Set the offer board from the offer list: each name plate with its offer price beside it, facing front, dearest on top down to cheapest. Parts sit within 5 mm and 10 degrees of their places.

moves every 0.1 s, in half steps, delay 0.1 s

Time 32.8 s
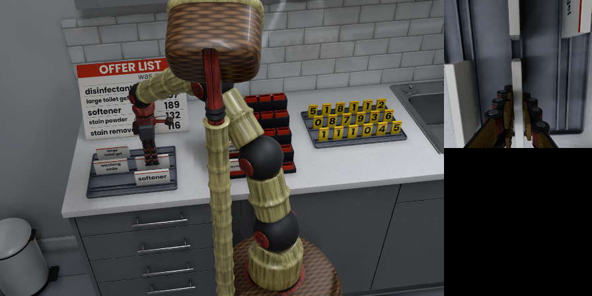C539 R429775568500600500488500599012e491654500

R504474500
R506452499
R512434499
R532418503
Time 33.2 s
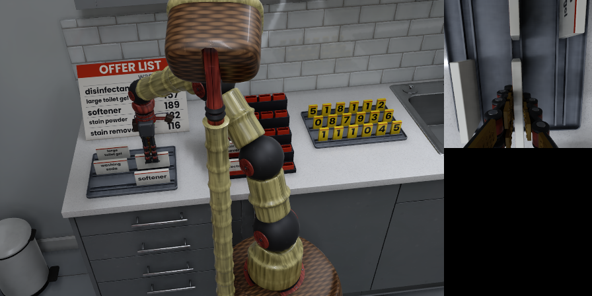C539 R429770568500600500488500599012e493653498

R555414507
R573418511
R583424513
R594436514
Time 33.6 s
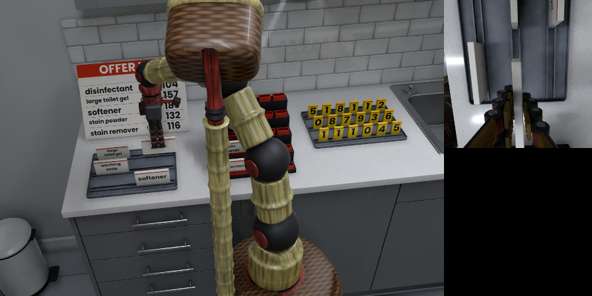C539 R439754569499600500488500599012e502647493

R598444515
R602450515
R604452515
R604454517
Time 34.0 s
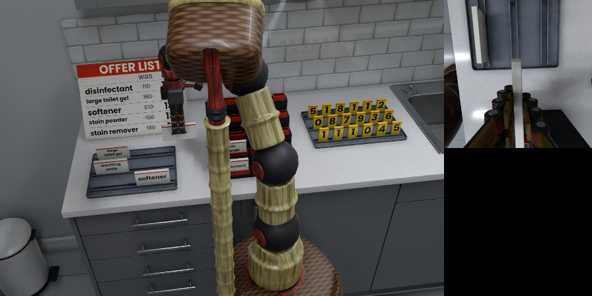C539 R458742572499600500488500599012e512642487

R606458517
R606466517
R604478515
R593496512
